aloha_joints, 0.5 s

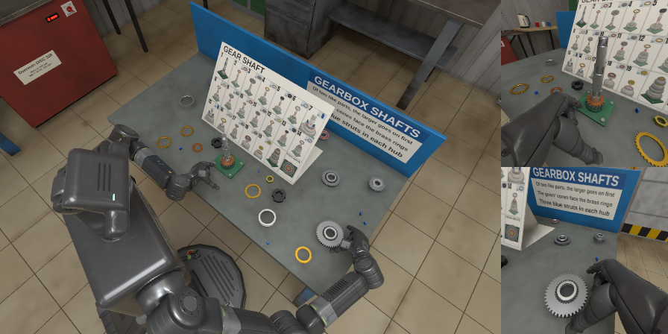R joints 40 33 -23 59 77 -62 -14, 578 -272 839, -13 48 -87, 96 26 0, 72, tips 15 -12 123, 15 106 124, 6 44 74, -10 40 66, -21 39 60. L joints 20 51 -72 136 -16 -102 150, 330 216 853, 54 -24 -80, -41 -91 0, 64, tips 16 6 124, 15 -101 125, 6 -43 74, -10 -41 64, -22 -39 57. Torso joints 338. Base. Camera 124 -353 1924, 28 42 -86, 82 -57 -1
[0.356, 0.889, -1.259, 2.379, -0.287, -1.785, 2.614, 0.67, 0.016, 0.006, 0.124, 0.015, -0.101, 0.125, 0.006, -0.043, 0.074, -0.010, -0.041, 0.064, -0.022, -0.039, 0.057, 0.691, 0.571, -0.400, 1.028, 1.345, -1.085, -0.250, 0.75, 0.015, -0.012, 0.123, 0.015, 0.106, 0.124, 0.006, 0.044, 0.074, -0.010, 0.040, 0.066, -0.021, 0.039, 0.060, 0.338, 0.000, 0.000, 0.000]

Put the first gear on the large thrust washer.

[0.562, 0.572, -1.307, 2.211, -0.182, -1.754, 2.348, 0.72, 0.015, 0.012, 0.123, 0.015, -0.105, 0.124, 0.006, -0.043, 0.074, -0.010, -0.041, 0.066, -0.022, -0.040, 0.059, 0.689, 0.570, -0.399, 1.026, 1.342, -1.078, -0.245, 0.75, 0.015, -0.012, 0.123, 0.016, 0.106, 0.124, 0.006, 0.044, 0.074, -0.010, 0.041, 0.066, -0.021, 0.039, 0.060, 0.337, 0.000, 0.000, 0.000]
